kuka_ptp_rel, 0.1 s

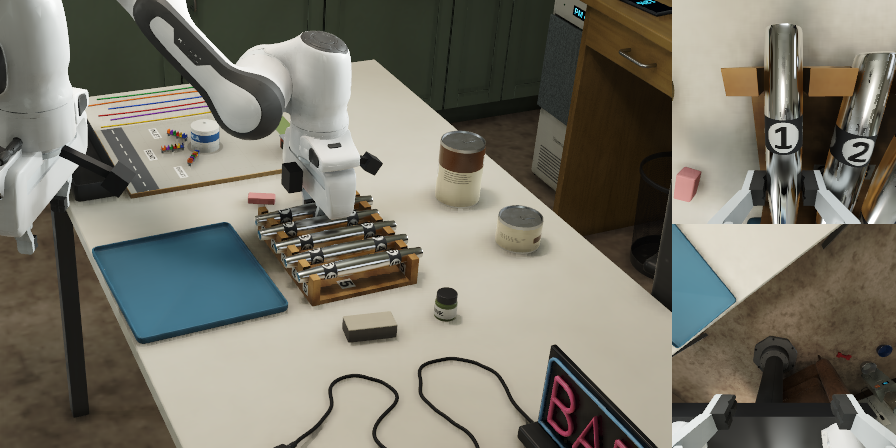R joints 24 10 3 117 -1 53 28, 576 -94 258, 0 0 -100, 0 -100 0, 80. L joints -6 59 6 70 -7 52 35, 809 382 39, -1 0 -100, 56 -83 0, 28. Camera 1061 -1130 924, -12 85 -51, 98 17 5

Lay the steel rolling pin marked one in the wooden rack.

R: PTP_REL {A1 0.00, A2 -0.11, A3 0.00, A4 0.11, A5 0.00, A6 -0.04, A7 0.00}
L: PTP_REL {A1 -0.04, A2 -1.40, A3 0.04, A4 0.78, A5 0.10, A6 0.57, A7 -0.01}
